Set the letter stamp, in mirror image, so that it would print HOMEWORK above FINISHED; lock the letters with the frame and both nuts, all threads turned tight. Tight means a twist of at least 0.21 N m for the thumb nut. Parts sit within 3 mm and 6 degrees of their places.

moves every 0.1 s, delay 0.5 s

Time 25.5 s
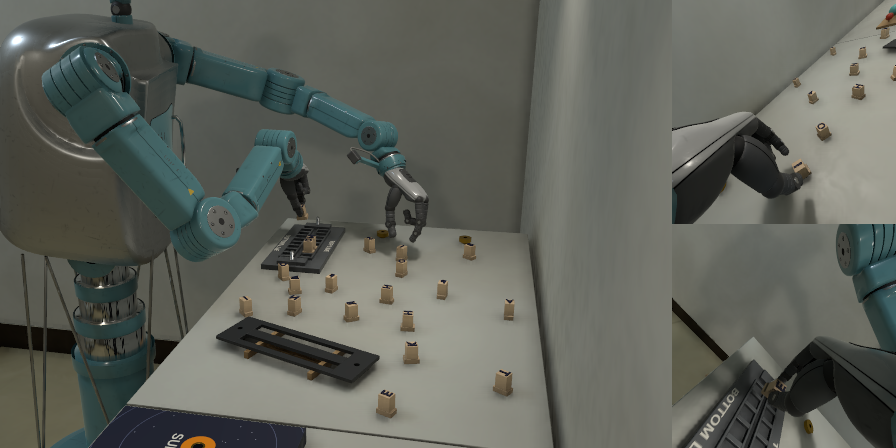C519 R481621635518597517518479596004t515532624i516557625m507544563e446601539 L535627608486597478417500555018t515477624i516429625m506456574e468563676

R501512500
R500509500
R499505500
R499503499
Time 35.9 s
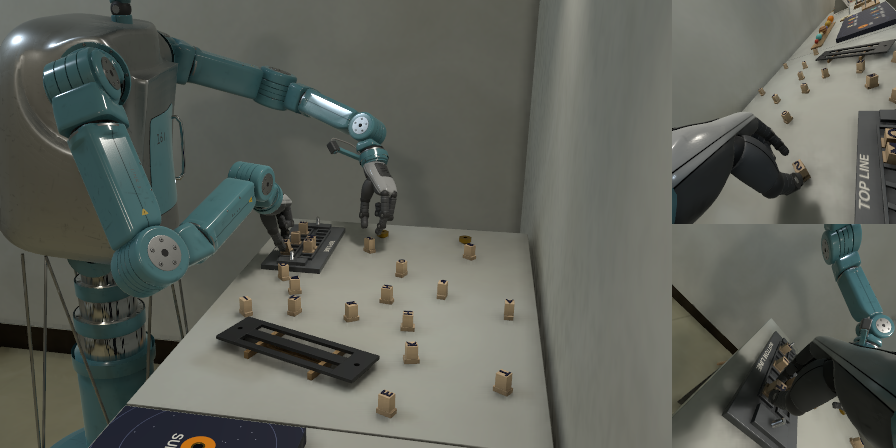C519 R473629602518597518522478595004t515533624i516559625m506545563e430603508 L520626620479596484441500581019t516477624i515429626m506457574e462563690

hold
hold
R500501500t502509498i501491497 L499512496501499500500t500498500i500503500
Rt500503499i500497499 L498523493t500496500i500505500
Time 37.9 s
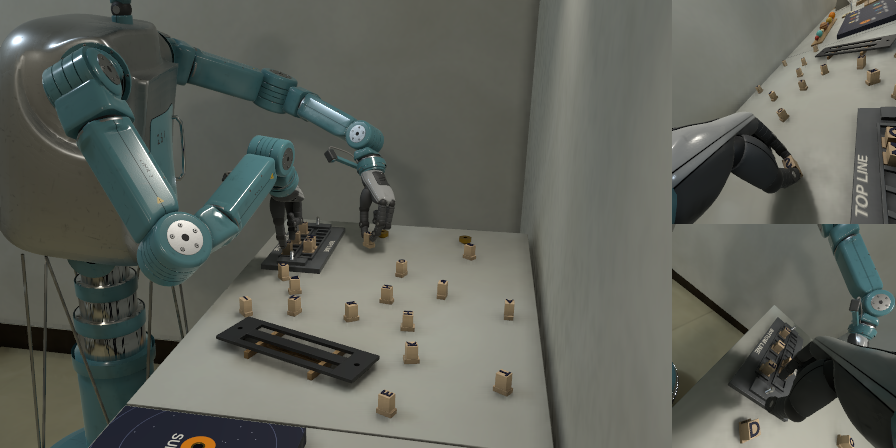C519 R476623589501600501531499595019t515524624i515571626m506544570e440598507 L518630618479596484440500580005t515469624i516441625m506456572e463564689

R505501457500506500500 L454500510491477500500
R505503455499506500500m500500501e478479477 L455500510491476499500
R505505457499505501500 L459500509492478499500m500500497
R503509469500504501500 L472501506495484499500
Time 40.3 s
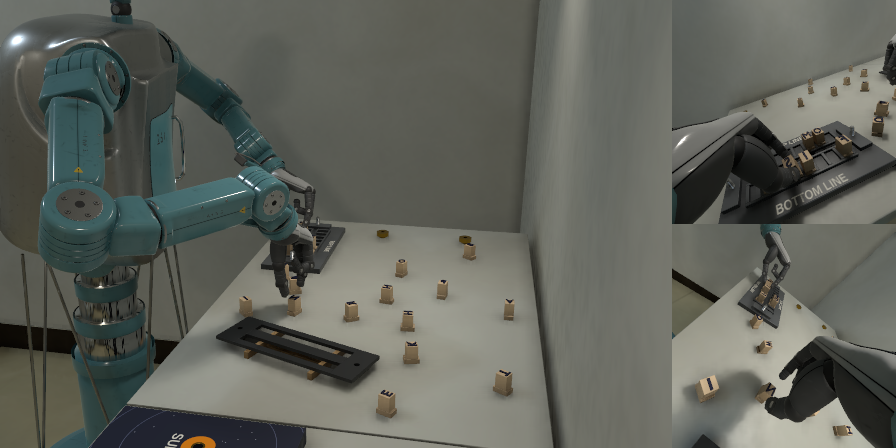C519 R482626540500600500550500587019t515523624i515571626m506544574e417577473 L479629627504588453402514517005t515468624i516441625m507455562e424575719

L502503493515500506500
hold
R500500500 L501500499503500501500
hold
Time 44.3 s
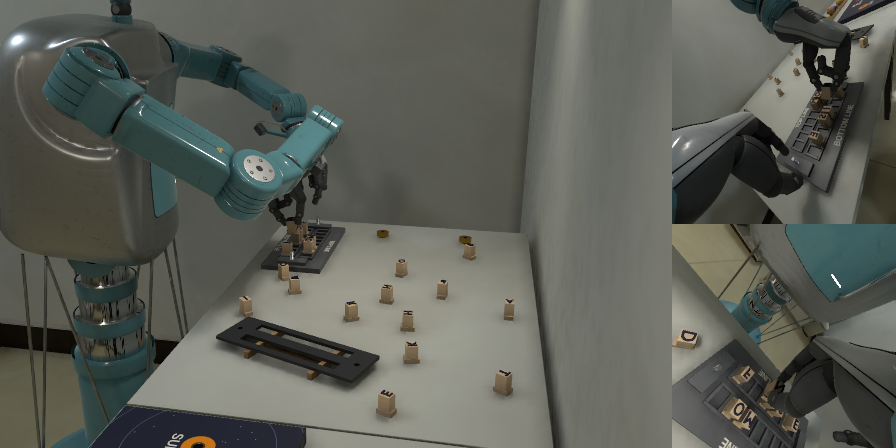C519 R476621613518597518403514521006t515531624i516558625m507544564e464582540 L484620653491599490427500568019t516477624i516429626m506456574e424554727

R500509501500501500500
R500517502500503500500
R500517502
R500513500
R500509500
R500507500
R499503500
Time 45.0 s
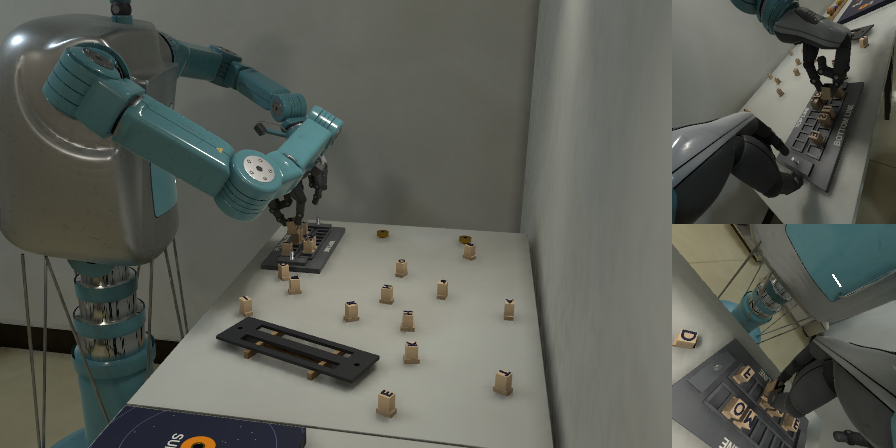C519 R476622613518597517403514522006t515531624i516558625m507544564e464582540 L484620653491599490427500568019t516477624i516429626m506456574e424554727

R498501499
R498500498
R498501498500500501500
R501502501496500505500
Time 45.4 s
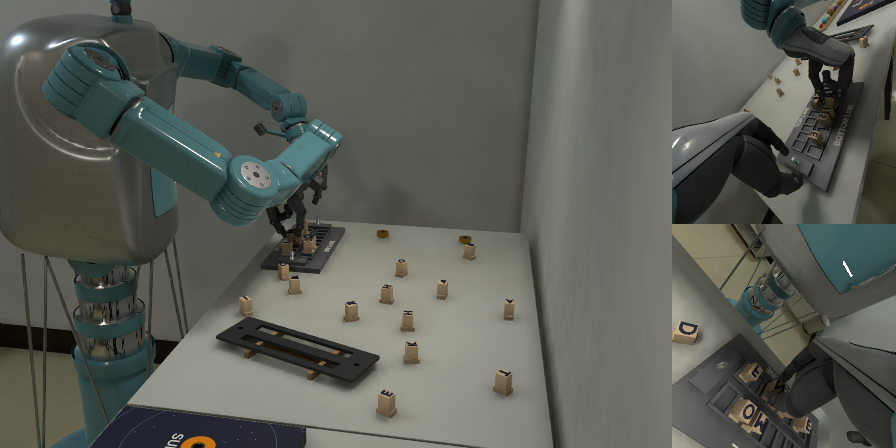C519 R476628613518597517404514524006t515531624i516558625m507544564e462584540 L484620653491599490427500568019t516477624i516429626m506456574e424554727

R504503504491500510500
R505504506488500512500e508483534
R505504506488500511500e508479534
R504503503493500507500
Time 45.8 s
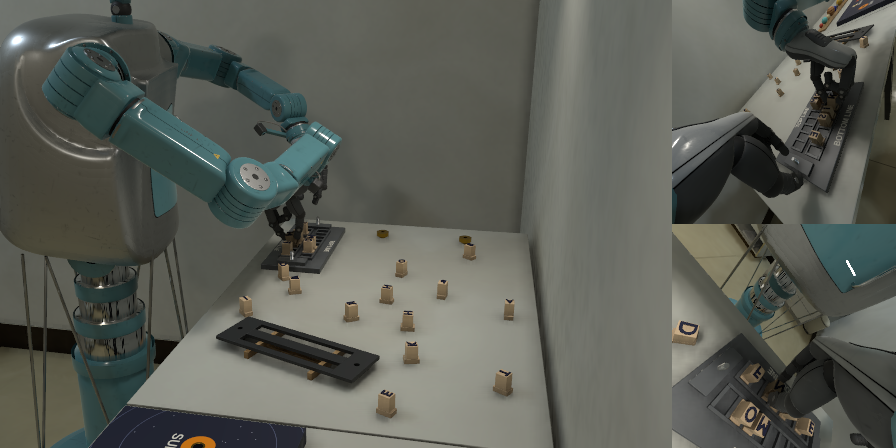C519 R475629613518597517404514524006t515531624i516558625m507544564e462585540 L484620653491599490427500568019t516477624i516429626m506456574e424554727

hold
hold
hold
R500501500t501510498i502491497m500501499
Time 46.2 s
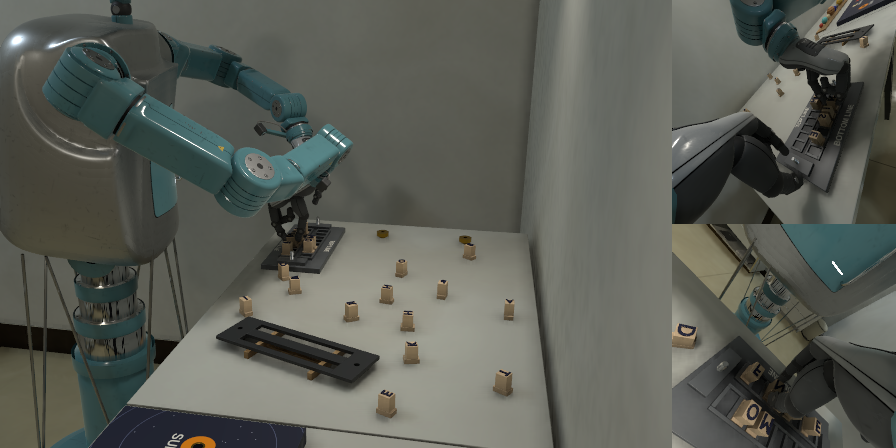C519 R476630614506600506403505523006t515531624i516558625m507544564e464581548 L484620654491599490427500568019t516477624i516429626m506456574e424554727

R500500500t500503499i500497499m500500499e503496498
Rt500499500i500501500m500499500e504495498
R500500499t500499500m500499501
R499499500t500498500i500502500e502496498
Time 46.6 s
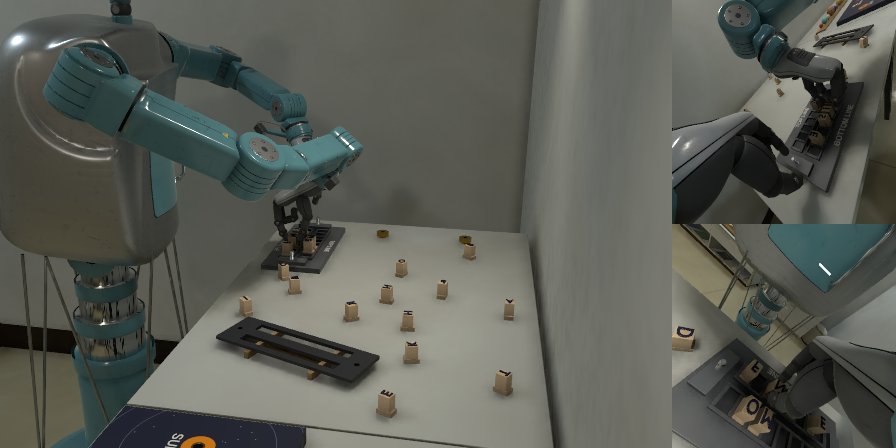C519 R477631615500600500403500523006t515531624i516558625m507544564e465577554 L484620653491599490427500568019t516477624i516429626m506456574e424554727

Rt500498500i499502500e503494498 L500500499
R498494500t500494500i499508500m500500502 L499501492500501501500
R498489499t500493500i499510500m500500505e506493494 L498501482500503501500
R497485491500502500500t500495500i500508500m500500504e508492483 L496500465499505501500
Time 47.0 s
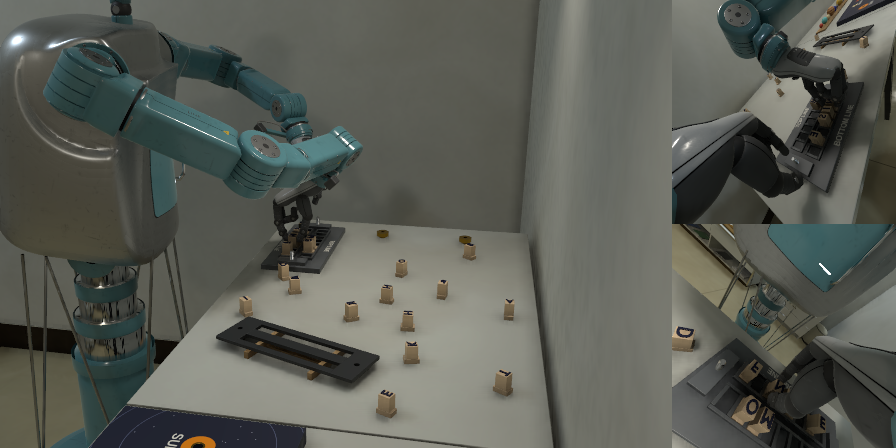C519 R477631615500600500403500523007t515530624i516559626m507544563e465576554 L484620653491599490427500568019t516477624i516429626m506456574e424554727

R496485480500506500500t500499500m499500507e507496468 L495500451498506502500
R493488463500511500500 L494500443498508502500e537515474
R490493448500515501500m500500505 L494500440498508502500e539515469
R488497439500518501500 L494499439498508502500
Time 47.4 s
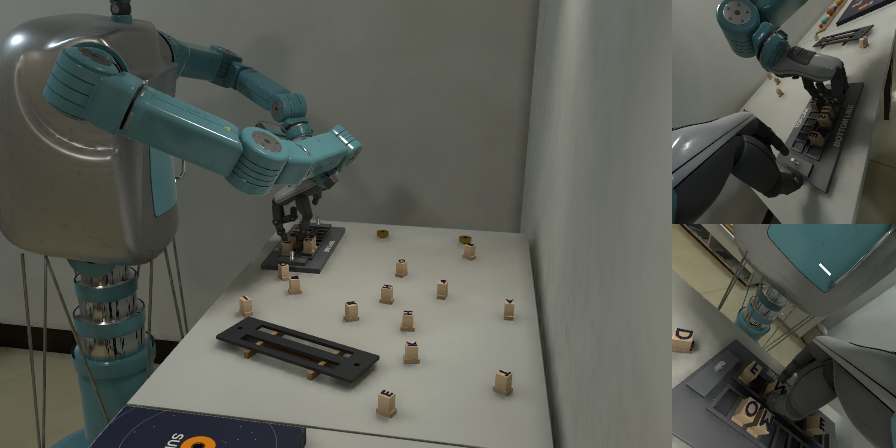C519 R476630614500600500403500523012t515527624i515562626m507544564e466574553 L483620652491599490427500569019t516477624i516429626m506456574e425554727

R487499437500519501500m500500502 L493500439498508503500
R487500436500519501500 L494500439498509503500
R487501436500518501500 L494501440498509502500
R487501436500518500500e459487434 L494504442498508502500
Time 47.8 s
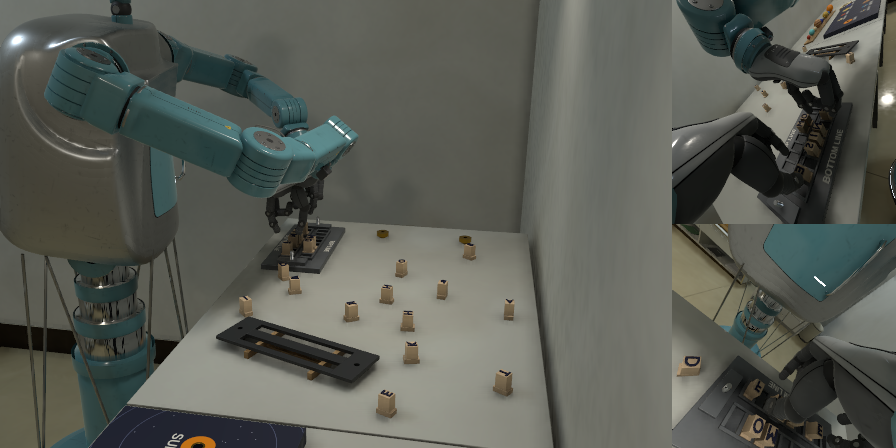C519 R474624606501600500405501531020t515522624i515571626m506543571e469573539 L481621634487599489434500575019t516477624i516429626m506456574e437560719

R487500437500519500500 L494509447498507502500
R487501439500518501500 L495513460499505502500e512509464
R489503443499516501500 L497514474499503501500
R492507457499512500500 L499509488
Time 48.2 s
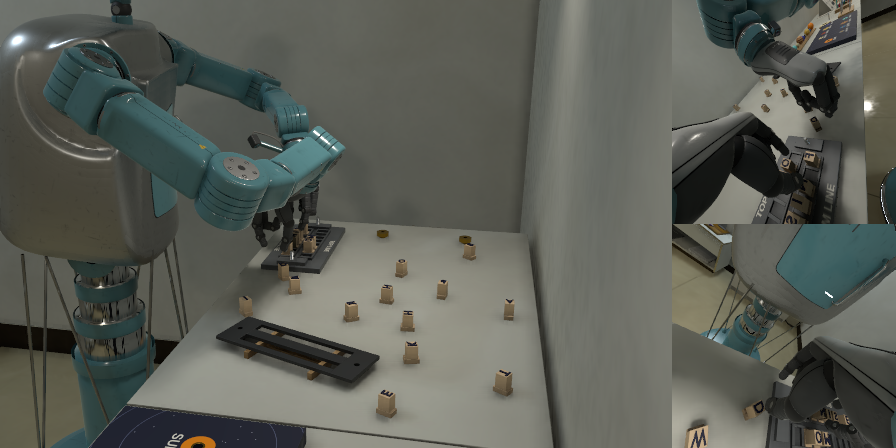C519 R469623579500600500417500556019t515523624i515571626m506543574e460575506 L479621607482598488444499583019t516477624i516429626m506456574e453567702

R495511473499508500500 L500504497
R498508488500504501500
R500503496
hold
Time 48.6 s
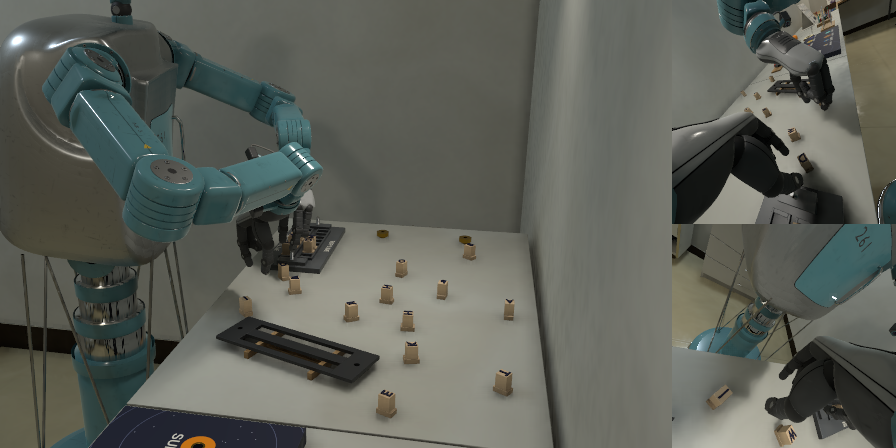C519 R464623553501600501436500576019t515523624i515571626m506543574e441568480 L477624585477597489453499588019t516477624i516429626m506456574e462572683

hold
L498512497500501500500t499497500i499504500
L496523495t499495500i499506500
L496519496i500506500
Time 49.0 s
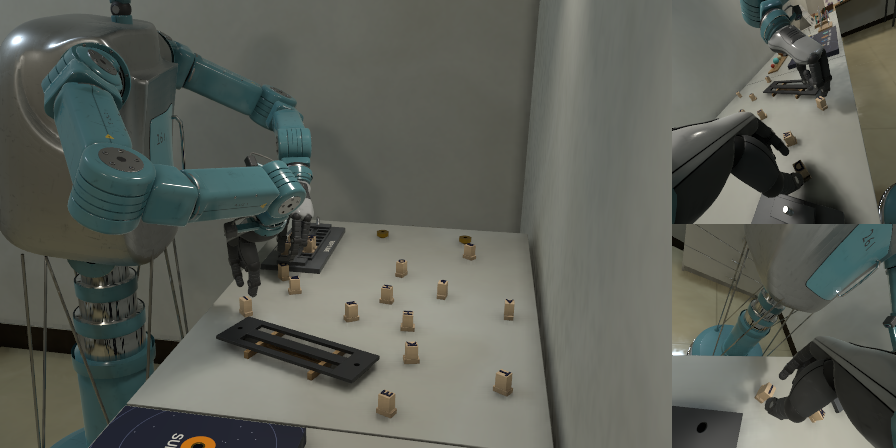C519 R462626539500600500446500584019t515523624i515571626m506543574e430563471 L476626582477597488454500589019t516477624i516429626m506456574e462574680

L498509498t500495500i500507500
Lt500496500i500507500
Lt500496500i500507500
Lt500496500i501507500
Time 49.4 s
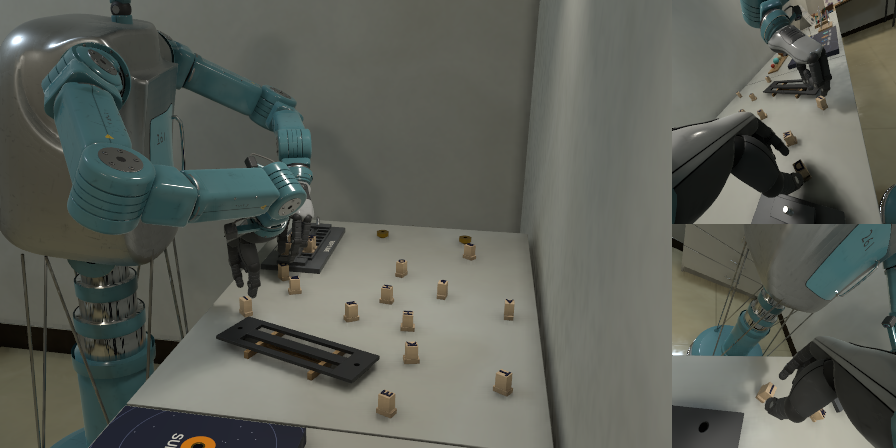C519 R462626539500600500446500584019t515523624i515571626m506543574e430563471 L476628582477597488454500589018t515476624i515430626m506456574e462574679

Lt501497499i501505498
Lt501492498i502509497m500500498
L500499501t501487496i502512495m500500497
L500492501t501486496
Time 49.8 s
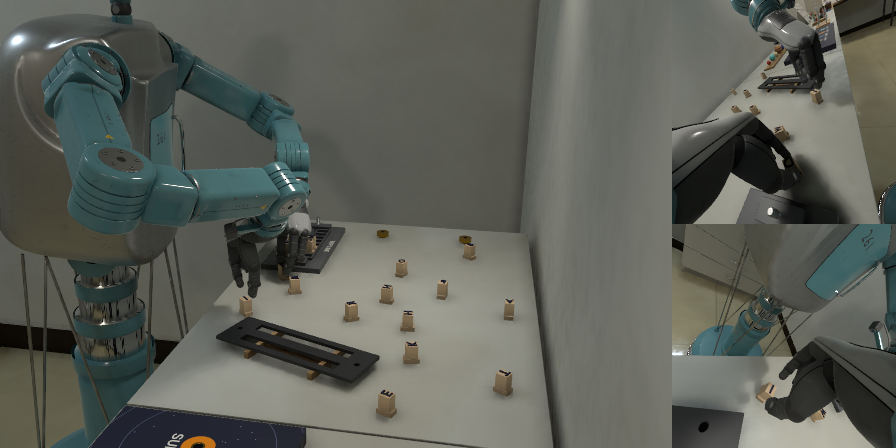C519 R462626539500600500446500584019t515523624i515571626m506543574e430563471 L475634580477597489455500589008t515470624i515438626m506456574e460577678

L500483503499499500500t501485495i502514495m500500497
L501474513498495501500t501486496m500500497
L504470527497489501500m500500497
L506476544496483502500m500500497
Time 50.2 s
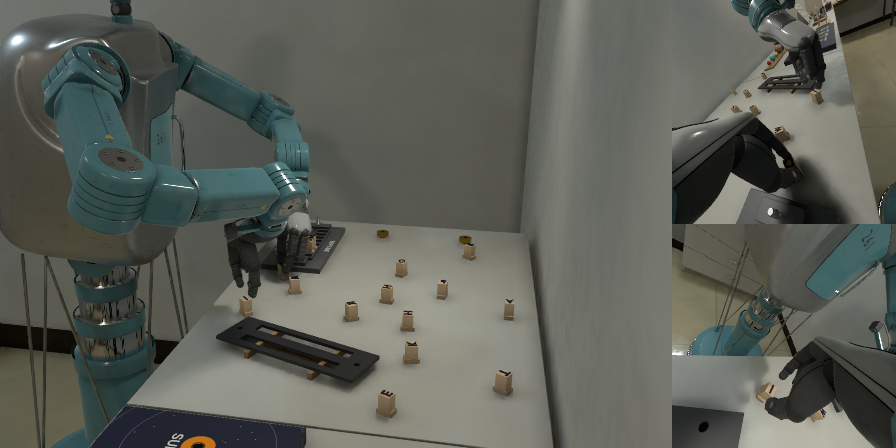C519 R462626539500600500446500584019t515523624i515571626m506543574e430563471 L475633580477597488455500589006t515470625i516441626m506456574e461577678

L507487557494478502500e468494558
L507495563493475502500t502486496m500500497e457495560
L507499565493474502500e450495556
L507501565493474501500e446492550
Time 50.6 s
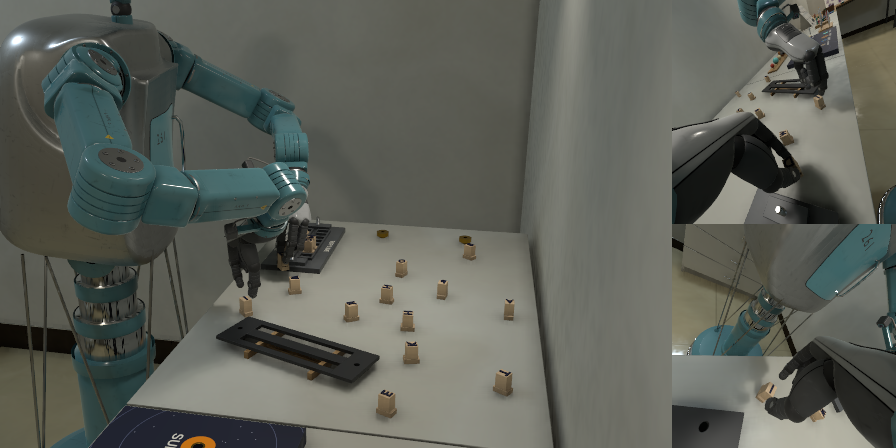C519 R462627539500600500446500584019t515523624i515571626m506543574e430563471 L475627583477596486452501588005t515469624i516441626m506456570e460575682

L507502564493474500500m500500497e446487543
R500500500 L506501561493475499500e449483534
L505501555494477499500
L504502539496484499500
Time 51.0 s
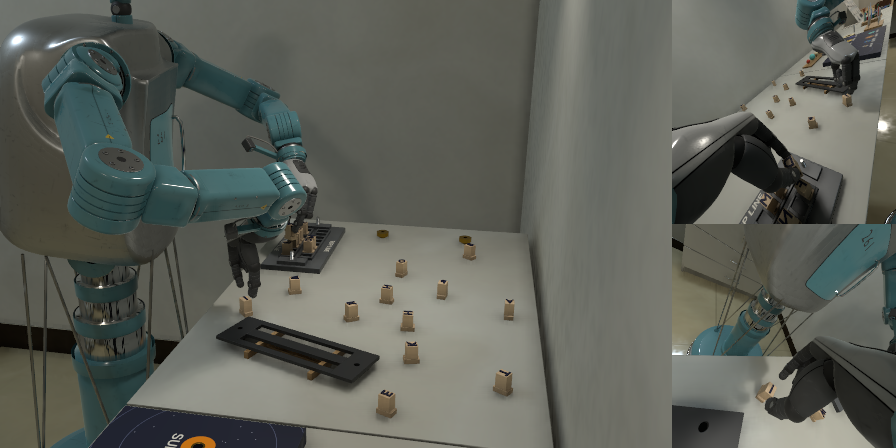C519 R462626539500600500446500584019t515523624i515571626m506543574e430563471 L478620604481594472427506569005t515469624i516441626m506456567e448572704

L503504522498491500500
L502503509499496500500
hold
hold
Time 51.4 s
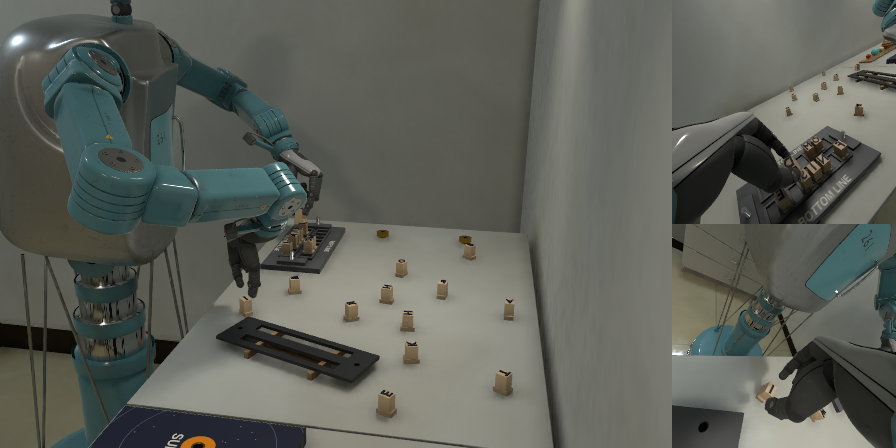C519 R462626539500600500446500584019t515523624i515571626m506543574e430563471 L481620631495590457407512535005t515469624i516441626m506456564e425567723

L500500500
L500501500
L500509501501498501500
L500517501
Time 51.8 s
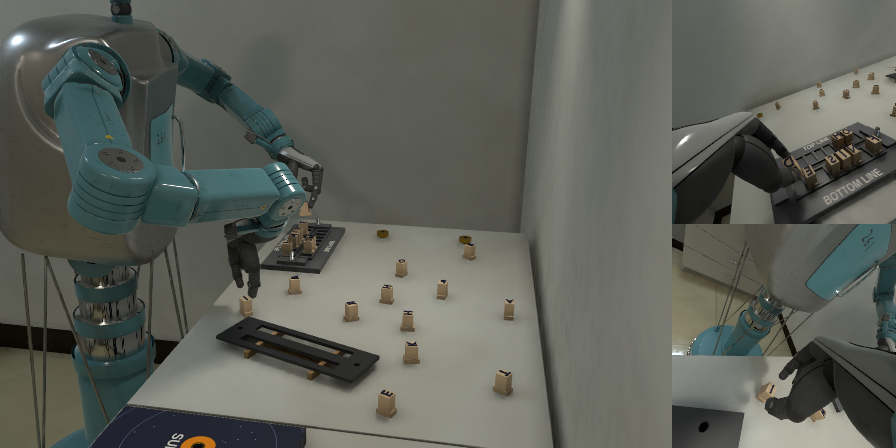C519 R462627539500600500446500584019t515523624i515571626m506543574e430563471 L483621643503588453403514519005t515469624i516441626m506456563e416563727

L501517500
L500513500500499500500
L500509500
L500506500
L500503501
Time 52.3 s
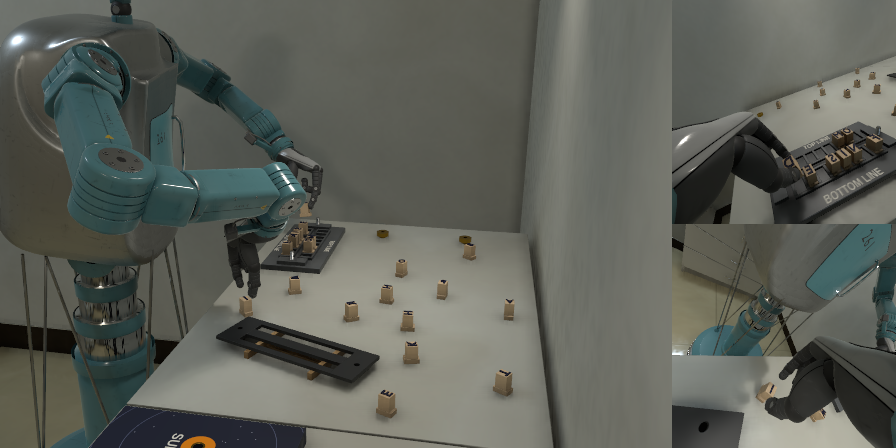C519 R462627539500600500446500584019t515523624i515571626m506543574e430563471 L482622643503588453403513518005t515469624i516441626m506456563e416564727

L499502502
L498501502
L499501502501500501500
L500501499507500503500
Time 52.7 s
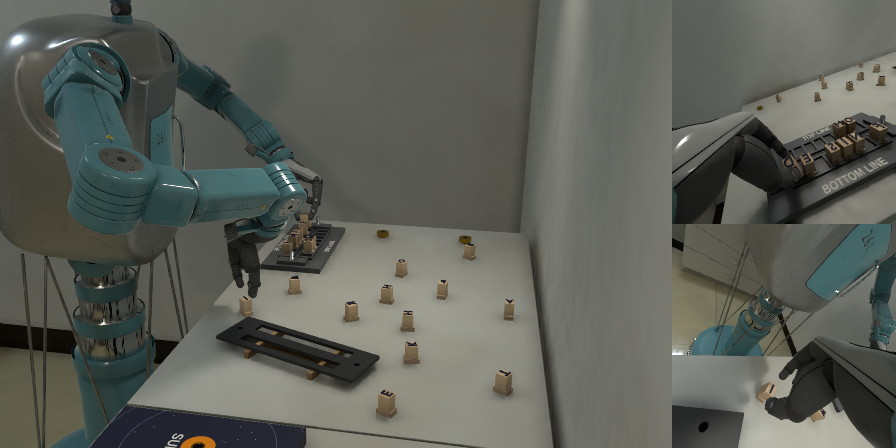C519 R462627539500600500446500584019t515523624i515571626m506543574e430563471 L483628643504589454402513517005t515469624i516441626m506456563e416568726

L502502495513500505500
L502503493515500506500
L502504493515500506500
L501502495510500504500
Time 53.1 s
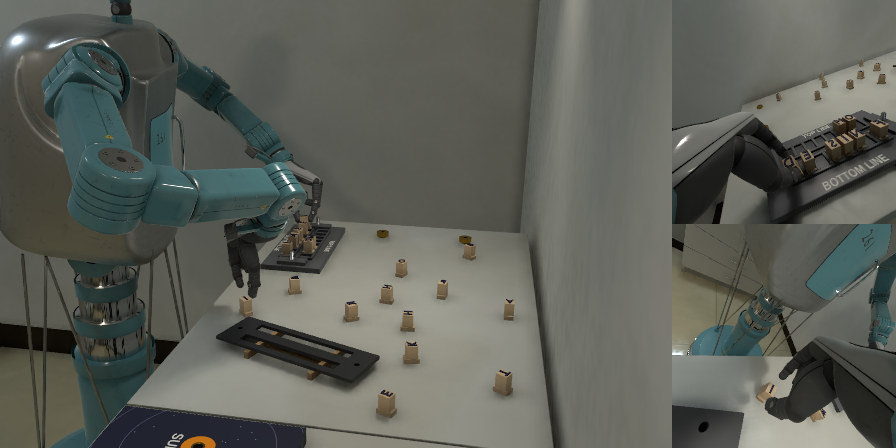C519 R462627539500600500446500584019t515523624i515571626m506543574e430563471 L482629643504589454402513517005t515469624i516441626m506456563e415568726

hold
L500500500
hold
R500502500t500502500i500496500 Lt502489497i502510497m500499499
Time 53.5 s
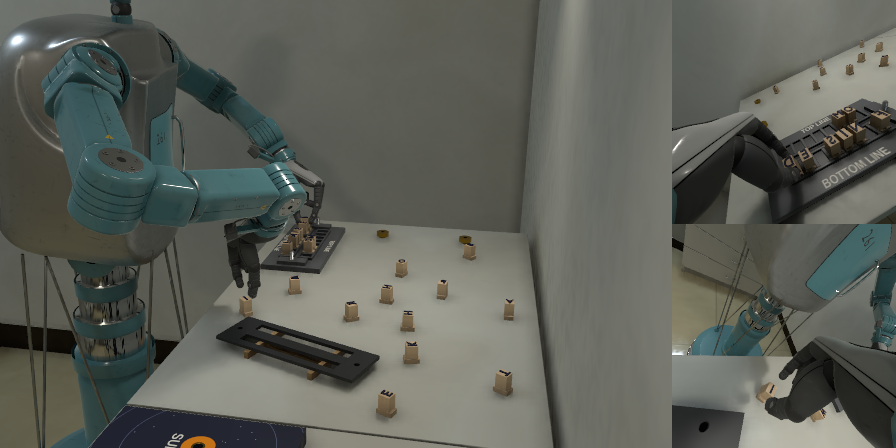C519 R462627539500600500446500584019t515523624i515571626m506543574e430563471 L483630642498595467402504518005t515469624i516441626m506456563e421570723

R498512502t500504500i500494500 Lt500496499i500503499m500500499
R497522504t500504500i500494500 L500499500t500501500i500499500m500501500
R498518503t500504500i500494499 Lm500501501
R500509501t500504500i500494499 L500499500t500502500i500499500
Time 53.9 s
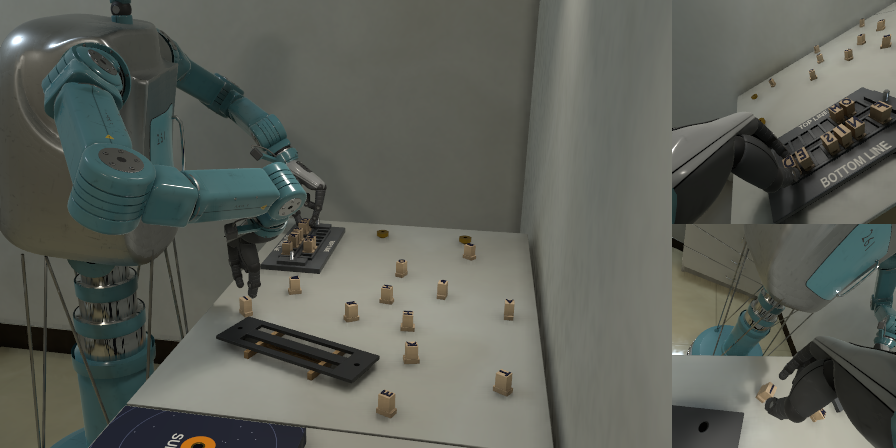C519 R462627539500600500446500584019t515523624i515571626m506543574e430563471 L483631642495597476402499518005t515469624i516441626m506456563e425572720

R500502500i500494500 L499499500t500502500i500498500
Rt500504500 L499498500t500506500i499493500m500500502
Rt500504500i500496500 L498494500t500508500i499490499m500502503
Rt500502500 L499489502t500505500m500501507
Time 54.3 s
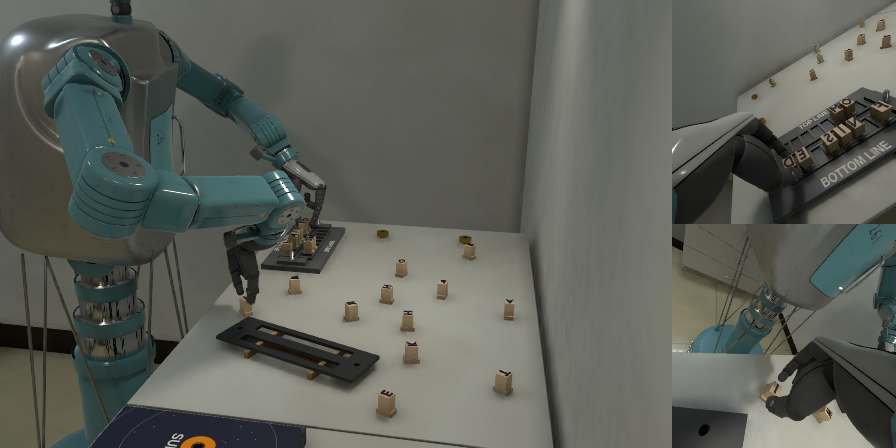C519 R461631540500600500446500584014t515526624i515566626m506543574e430566472 L483631642495597476402499518006t515469624i516440626m506456563e425572721

Rt500507498i501493497m500500498 L504484509502502500500t500502500i500496500m500499505
R500499500t501512496i502488495m500500497 L509482518504504499500m500499506
R500494500m500500497 L517483532507507498500m500500502
R500486502500499499500t501513496i502488496m500500497 L523487545510510497500m500500503
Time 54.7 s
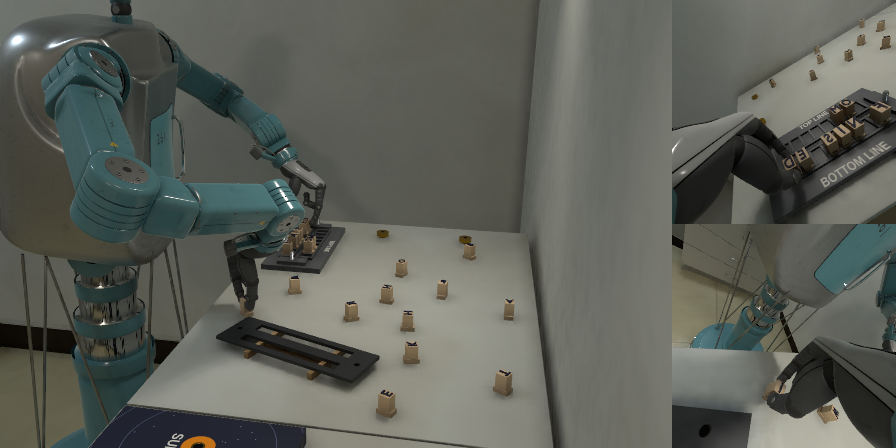C519 R461634540500600500446500584008t515529624i515560626m506543574e430567473 L483630642495597476402499518011t515472624i516437626m506456564e425572721

R502476510500496499500m500500497 L526492552512511496500m500500502e493474511
R504470520500493498500m500500497 L526497551511511495500
R508475535500488497500m500500497 L520500540508508496500
R510484548500484496500e542514532 L512500526506505498500
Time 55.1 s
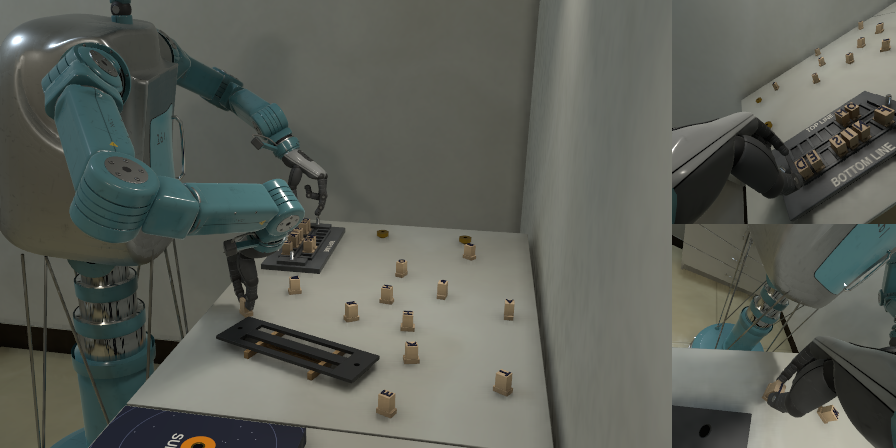C519 R461633540500600500446500584006t515530624i516559625m506544573e430566473 L484624646495598479402499521019t515477624i515429626m506456570e424567723

R511492555500481495500t502513497m500500497e547516543 L506500513503503499500
R512498557500480494500e545515549
R511500558501480494500e541512554
R511500557502481495500m500500497
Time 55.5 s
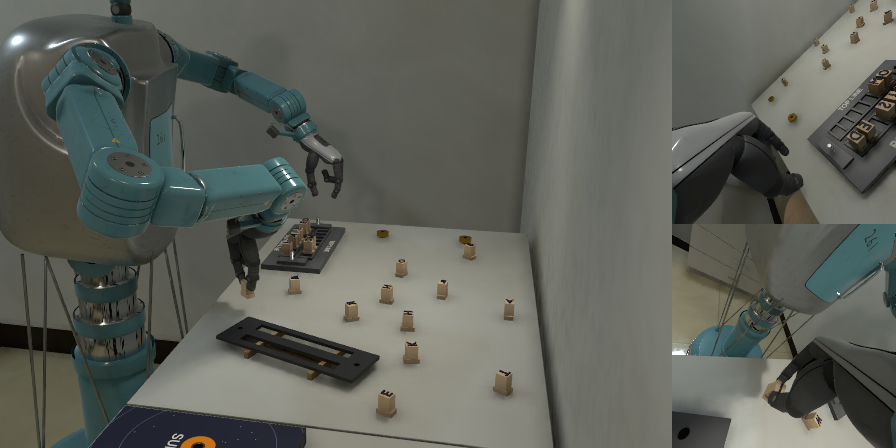C519 R462624545502600500442501581006t515531624i516559625m506544569e433565474 L495620667498600495406500535019t515477624i515429626m506457573e421557727

R512500557502481495500
R512500557503481495500
R511500554503482495500
R509500547503484496500m500501499
